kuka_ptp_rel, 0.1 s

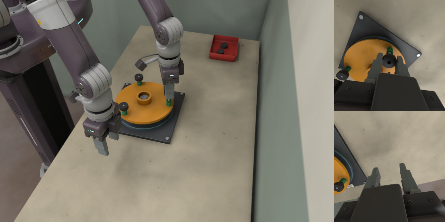R joints 14 32 30 90 -1 28 -13, 446 -289 134, -1 0 -100, 0 -100 0, 46. L joints -25 52 21 62 0 45 54, 521 -21 122, 0 0 -100, 49 -87 0, 31. Torso joints 830. Base. Camera 757 -650 737, -25 64 -73, 93 36 0

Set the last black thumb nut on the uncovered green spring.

L: PTP_REL {A1 -0.02, A2 0.39, A3 -0.05, A4 -0.29, A5 0.00, A6 -0.05, A7 0.02}
L: GRIP(20.7)
